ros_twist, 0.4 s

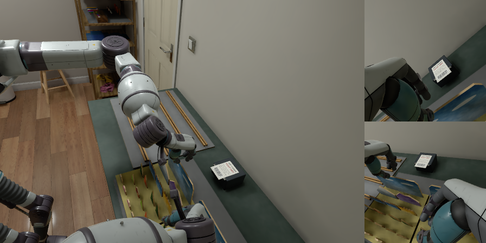R 748 -278 229, -53 39 -76, 82 46 -34, 19, tips 21 38 153, 30 78 154, 6 78 154. L 808 -14 203, 7 21 -97, -93 -34 -14, 20, tips 22 -38 153, 30 -78 155, 6 -78 154. Base. Camera 685 -618 881, 13 77 -62, 99 -10 9

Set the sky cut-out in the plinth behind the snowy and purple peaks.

right_twist: {linear: {x: 0.000, y: 0.000, z: 0.000}, angular: {x: 0.00, y: 0.00, z: 0.00}}
right_gripper: {position: 0.019}
right_thumb: {thumb_x: 0.000, thumb_y: 0.000, thumb_z: 0.000}
right_index: {index_x: 0.000, index_y: 0.000, index_z: 0.000}
right_middle: {middle_x: 0.000, middle_y: 0.000, middle_z: 0.000}
left_twist: {linear: {x: -0.043, y: 0.038, z: 0.064}, angular: {x: -0.05, y: 0.02, z: -0.09}}
left_gripper: {position: 0.038}
left_thumb: {thumb_x: 0.000, thumb_y: 0.025, thumb_z: 0.000}
left_index: {index_x: 0.000, index_y: -0.027, index_z: 0.000}
left_middle: {middle_x: 0.000, middle_y: -0.028, middle_z: 0.000}
cmd_vel: {linear: {x: 0.000, y: 0.000}, angular: {z: 0.000}}
